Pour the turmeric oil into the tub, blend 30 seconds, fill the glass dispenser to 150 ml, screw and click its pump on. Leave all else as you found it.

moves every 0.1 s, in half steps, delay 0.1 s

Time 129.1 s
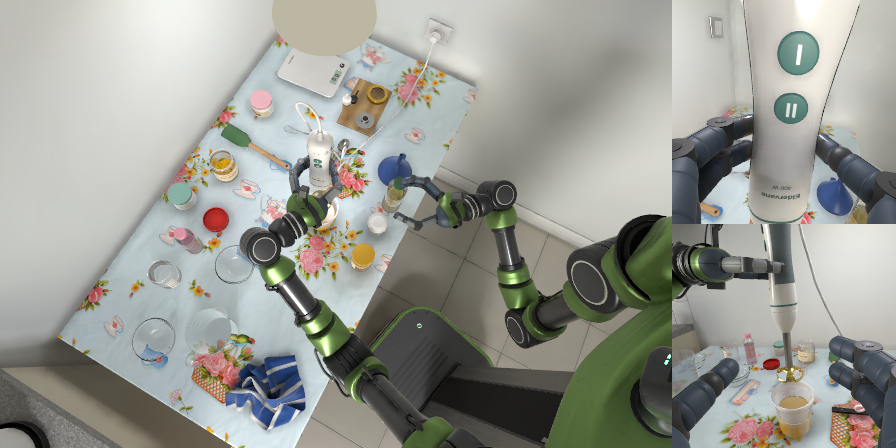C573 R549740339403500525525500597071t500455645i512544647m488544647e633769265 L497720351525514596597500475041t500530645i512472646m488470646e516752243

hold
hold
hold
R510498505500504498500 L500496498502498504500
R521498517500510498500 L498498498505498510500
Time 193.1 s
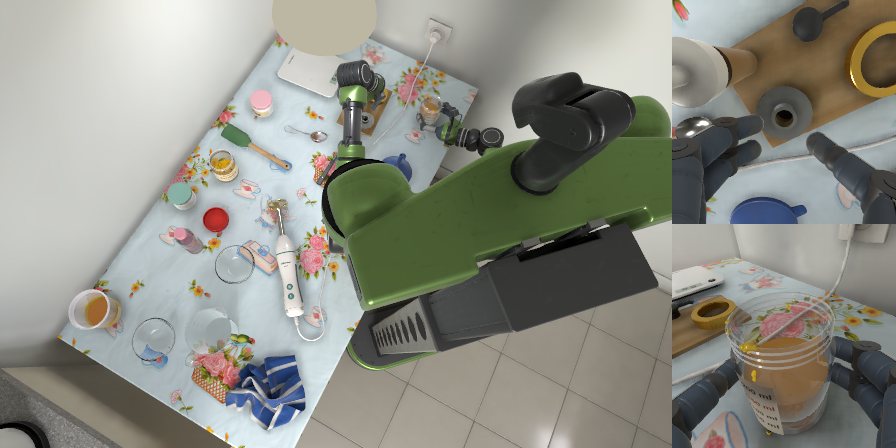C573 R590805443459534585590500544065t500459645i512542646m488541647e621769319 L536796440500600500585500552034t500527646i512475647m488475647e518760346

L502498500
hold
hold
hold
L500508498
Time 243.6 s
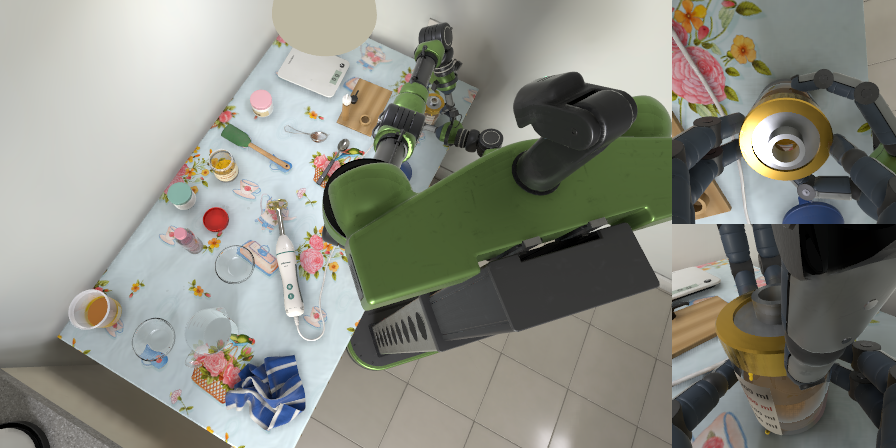C573 R591805443462534586591500541064t500459645i512541646m488540646e621769318 L590792445500600500565500424062t500542645i512463647m488463646e547723379

hold
Lt500469492i500526494m500525494
Lt500489499i500509499m500509499
Lt500501500i500499500m500499500
Lt500501500i500498500m500498500
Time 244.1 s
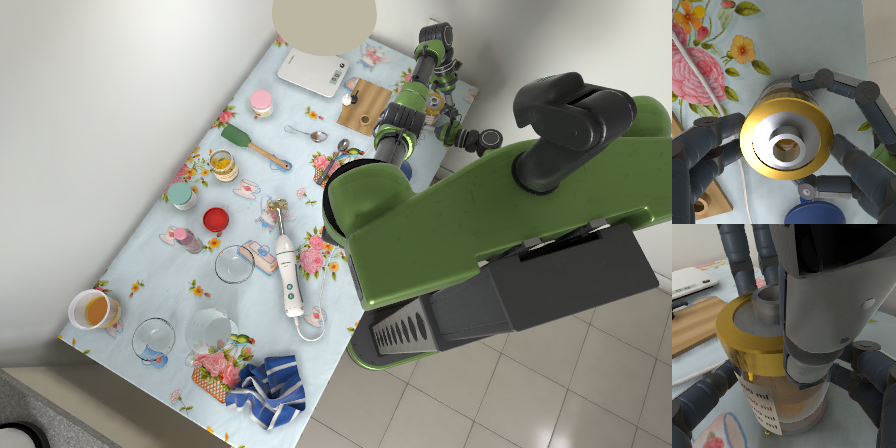C573 R591805443462534586591500541064t500460645i512541646m488540646e621769318 L590792445500600500565500424064t500544645i512462647m488463647e547723379

Lt500502500i500497500m500496500
Lt500503500i500496500m500496500
Lt500504500i500493500m500493500
hold
Lt500499500
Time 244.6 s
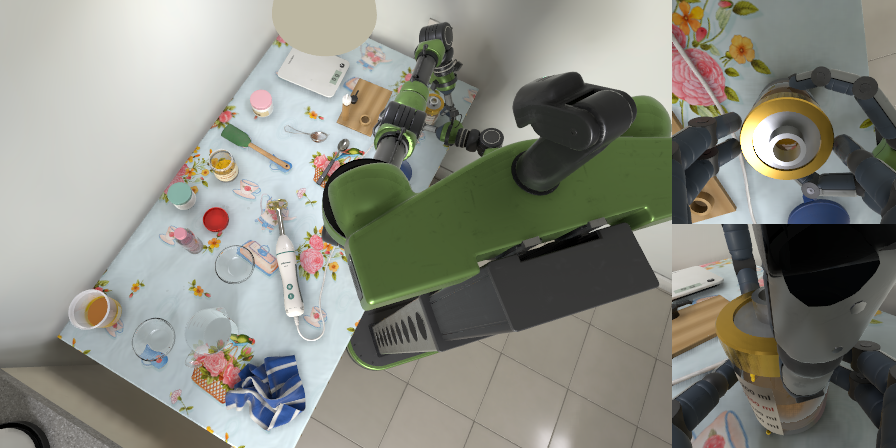C573 R591805443459534585590500543063t500460645i512541646m488540646e621769319 L589792445500600500563500422075t500549645i512456647m488456647e547723380

Li500499500
hold
hold
hold
hold
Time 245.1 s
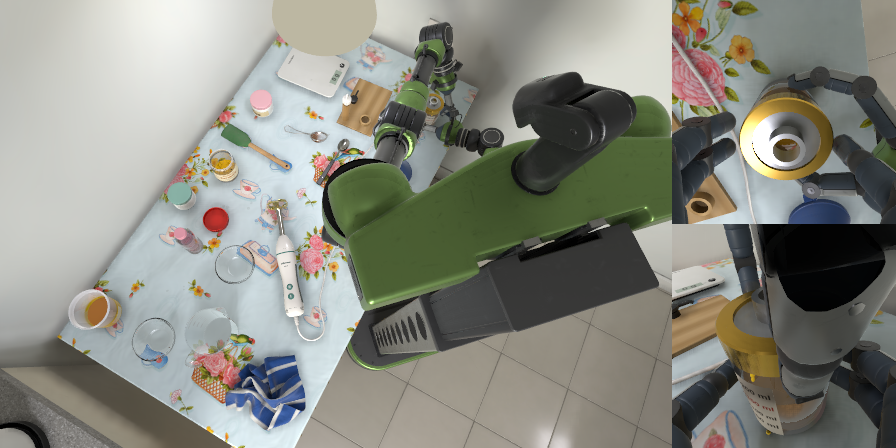C573 R591805443459534584590500544063t500460645i512541646m488540646e621769319 L590792445500600500562500422076t500547645i512454647m488454647e547723380

L498496498
L498486498
L498474498500498500500
L496462500498494500500
L492452503496488500500
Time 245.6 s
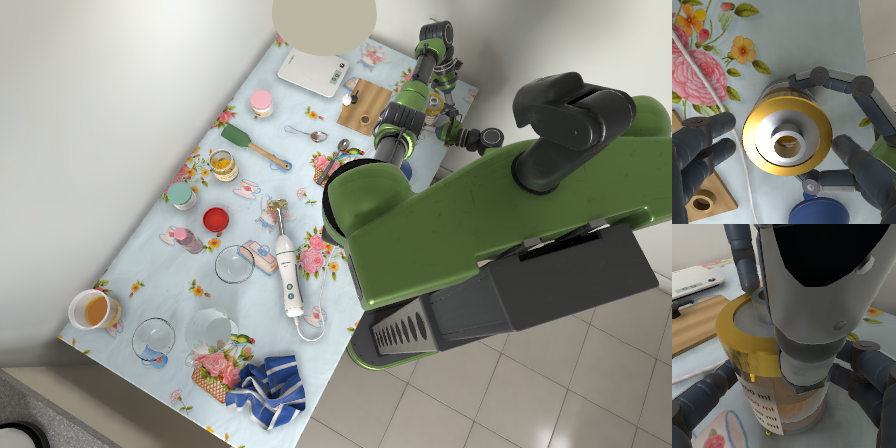C573 R591805443459534584590500544063t500460645i512541646m488540646e621769319 L589789445500600499563500423076t500547645i512454647m488454647e547724379

L487448509492478499500
L479448513490470499500
L475452518488462499500
L471458518488458501500
L465460514490458501500
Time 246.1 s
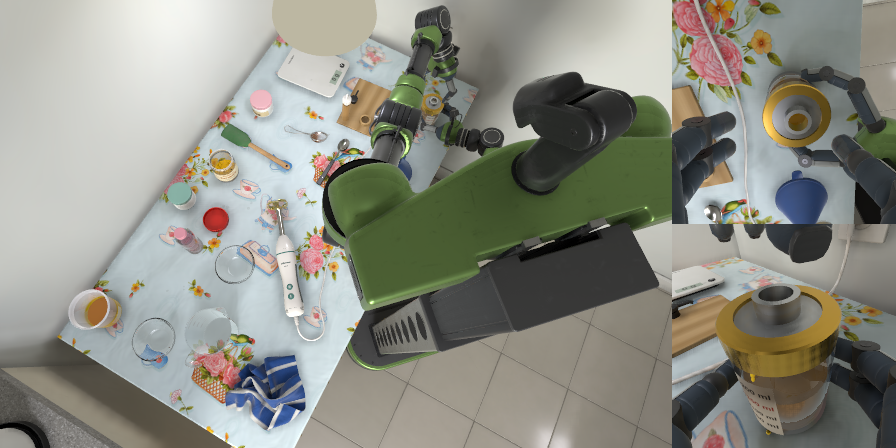C573 R591805443459534585590500544063t500460645i512541646m488540646e621769319 L586779448501600493578495437076t500547645i512454647m488454647e543722382

L457460511492456501500
L450460503498456502500
L444460498500456502500
L439458494504456504500
L437458494504456504500
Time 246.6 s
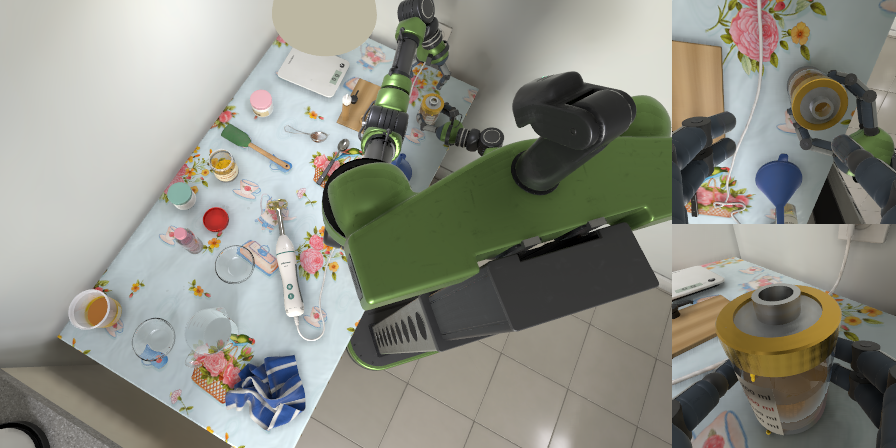C573 R591805443459534585590500544063t500460645i512541646m488540646e621769319 L576770450503599490594494467076t500547645i512454647m488454647e535731378

L437458494504456504500
L437458494504456504500
L437458494504456504500
L437458494504456504500
L438460496504456504500
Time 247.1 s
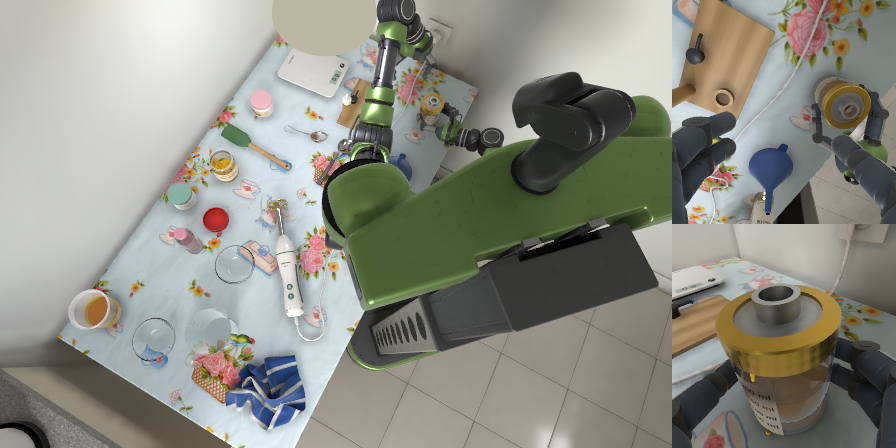C573 R591805443459534585590500544063t500460645i512541646m488540646e621769319 L562761449503600495600497501076t500547645i512454647m488454647e528739373

L438462496506456504500
L433476494504456504500
L427494491504458504500
L417520489502460504500
L409544488502460502500
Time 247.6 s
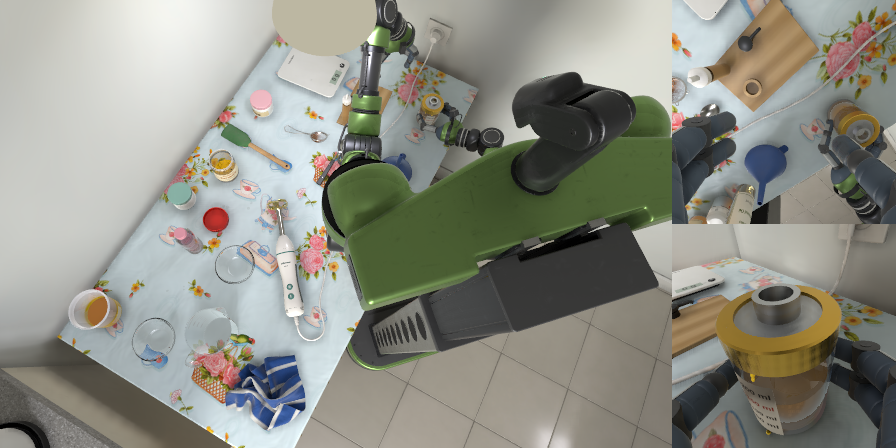C573 R591805443459534585590500544063t500460645i512541646m488540646e621769319 L547756448501600499594499534076t500547645i512454647m488454647e522745368

L403564484500462502500
L403574484500464502500
L409572484500466502500
L419564487502470502500
L439548490502478502500
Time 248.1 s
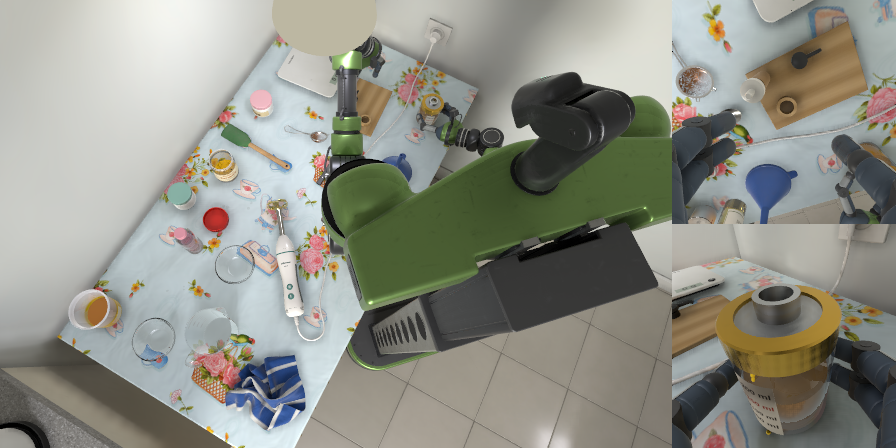C573 R590805443459534585590500544063t500460645i512541646m488540646e621769319 L526770446501600499580500559076t500547645i512454647m488454647e514754357

L459532493500484502500
L480516495
hold
hold
hold
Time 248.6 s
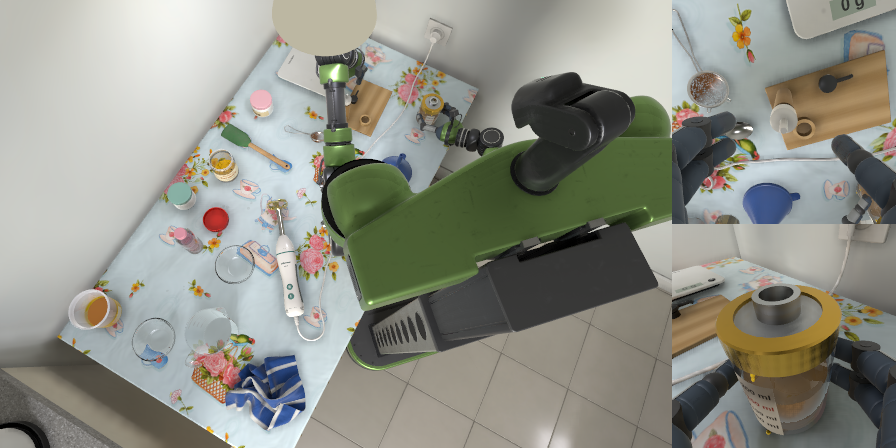C573 R590805443459534585590500544063t500460645i512541646m488540646e621769319 L519776445500600500575500567076t500547645i512454647m488454647e512755354

hold
hold
L502498498
hold
hold
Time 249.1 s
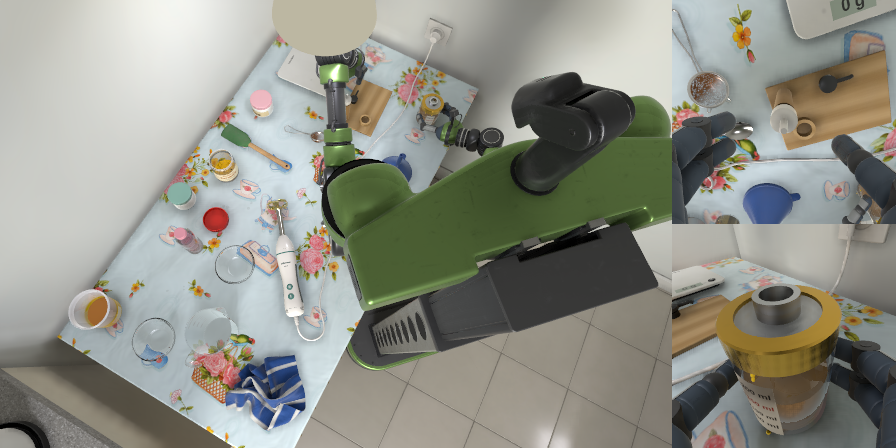C573 R590805443459534585590500544063t500460645i512541646m488540646e621769319 L519776445500600500575500567076t500547645i512454647m488454647e512755354

hold
Lt500491500i500508500m500508500
Lt500487500i500512500m500512500
Lt500488500i500512500m500512500
Lt500496500i500503500m500503500
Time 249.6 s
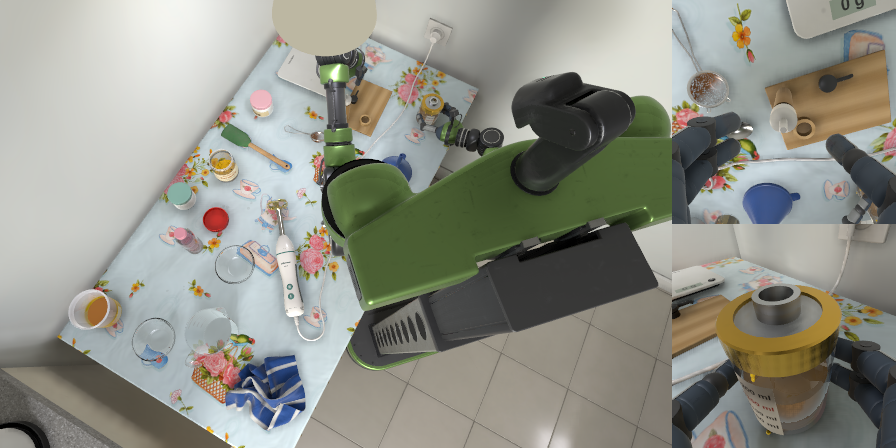C573 R590805443459534585590500544063t500460645i512541646m488540646e621769319 L519776445500600500575500567055t500536645i512464647m488464647e512755354

Lt500484497i500512498m500512498
Lt500497500i500502500m500502500
Lt500484496i500514497m500514497
Lt500505502i500499501m500499501
hold
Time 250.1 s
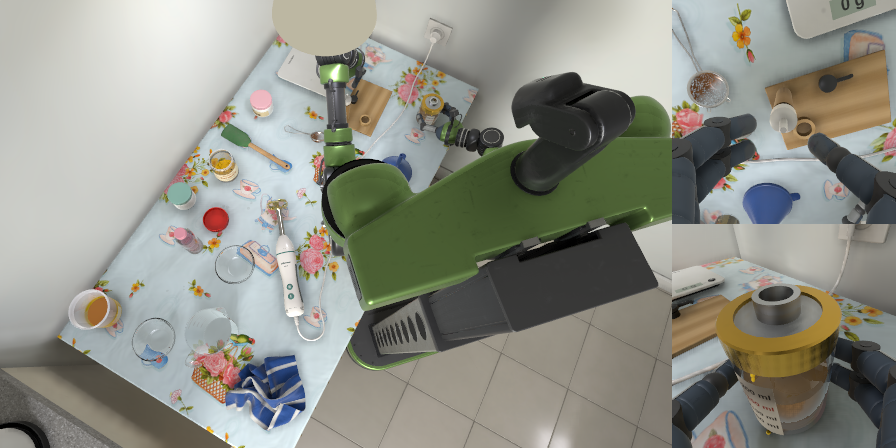C573 R590805443459534585590500544063t500460645i512541646m488540646e621769319 L519776445500600500575500567032t500524643i512475645m488474645e512755354

hold
hold
Lt500501500
L502504498
L502514498
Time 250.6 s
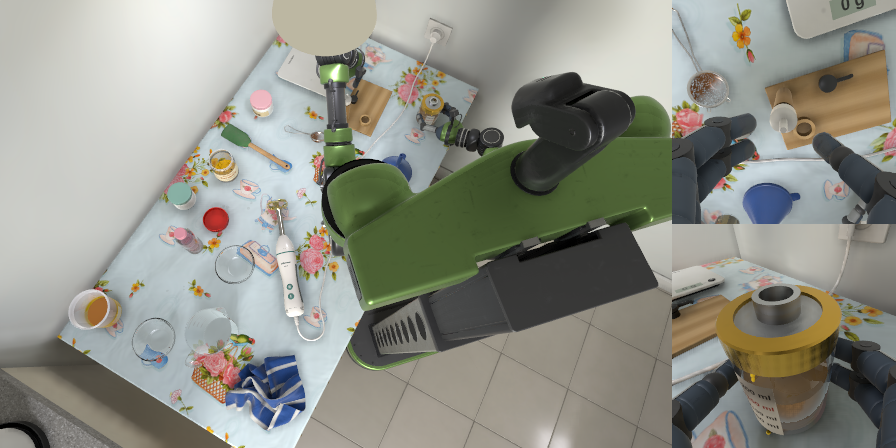C573 R590805443459534585590500544063t500460645i512541646m488540646e621769319 L519776445500600500575500567045t500532646i512470647m488469647e512755354

L502528498
L500540500
L500544500
L500542500
L500532498
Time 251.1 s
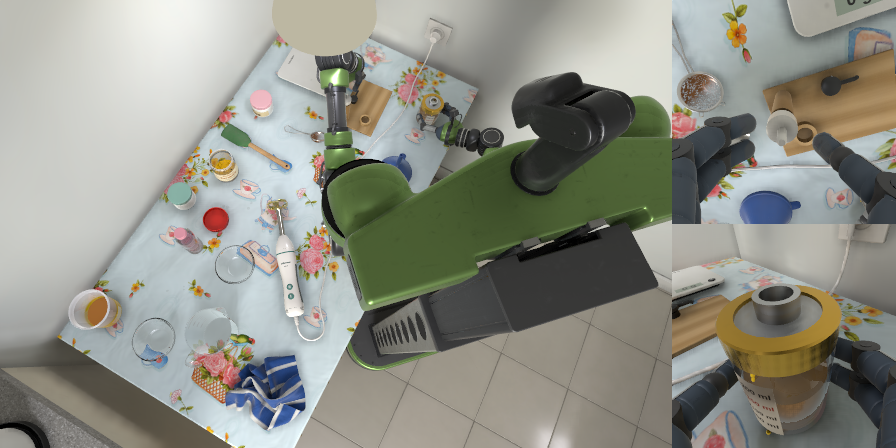C573 R590805443459534585590500544063t500460645i512541646m488540646e621769319 L519784445500600499575500567045t500532646i512470647m488469647e513757352

L500522498
L500510498
hold
hold
hold
